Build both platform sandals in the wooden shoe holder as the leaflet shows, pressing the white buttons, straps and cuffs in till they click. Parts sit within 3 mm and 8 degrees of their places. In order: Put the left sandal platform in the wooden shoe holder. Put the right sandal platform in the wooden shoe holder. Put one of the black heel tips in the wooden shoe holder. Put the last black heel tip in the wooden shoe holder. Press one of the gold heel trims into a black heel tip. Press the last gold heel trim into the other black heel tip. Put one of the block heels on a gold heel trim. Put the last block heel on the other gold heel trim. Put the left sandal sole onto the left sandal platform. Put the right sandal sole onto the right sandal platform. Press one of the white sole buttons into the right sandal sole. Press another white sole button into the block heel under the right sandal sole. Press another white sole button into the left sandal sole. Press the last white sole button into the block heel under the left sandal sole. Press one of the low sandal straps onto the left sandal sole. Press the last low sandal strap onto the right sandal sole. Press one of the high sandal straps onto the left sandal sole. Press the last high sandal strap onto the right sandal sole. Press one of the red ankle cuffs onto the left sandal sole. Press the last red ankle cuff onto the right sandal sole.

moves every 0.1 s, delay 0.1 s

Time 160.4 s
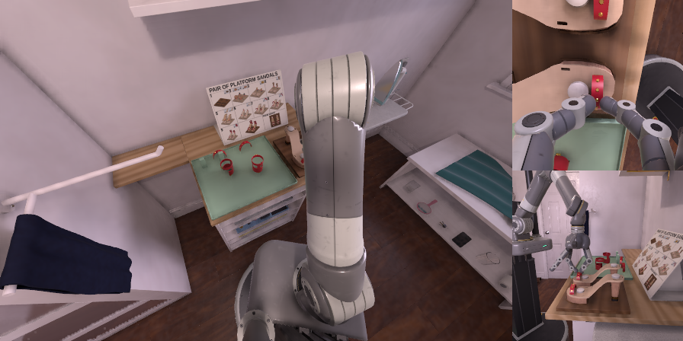C555 R565665389500600500544500410004t500485675i530619662m500513677r470620660e532540313

Rt500496500i500502498m500503500r500502499
Rt500497501i500504497m500503501r500502498
Rt500497501i500504496r500502498
Ri500503497
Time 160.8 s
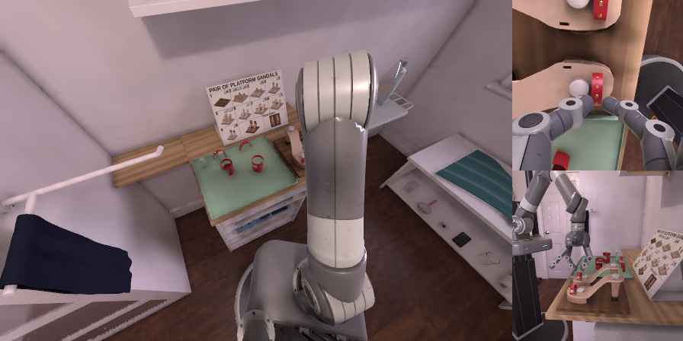C555 R565662389500600500544499410011t500482675i530621661m500516677r470623659e532540312

R499499500501499500500t500490500i500503497m500509500
R495497502501497500500t500482500i500503497m500517500r500501499
R489494504500494500500t500476500m500524500
R483493506500490500500t500477500m500523500
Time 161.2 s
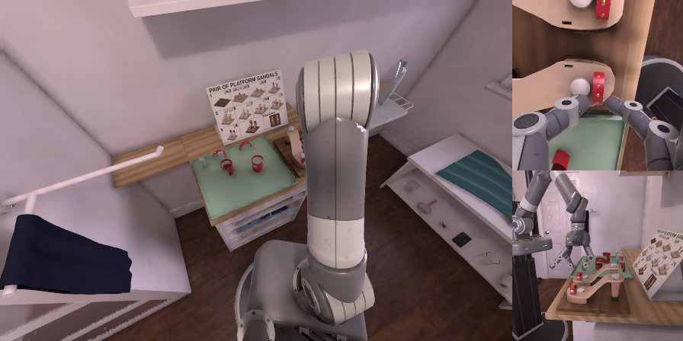C555 R564662389500600500546500411028t500474676i530620661m500525678r470624657e532539312

R476493509500486500500t500484500i500503497
R470493512500482500500i500503497
R462493514500477500500i500503497
R455493517500473499500i500503497
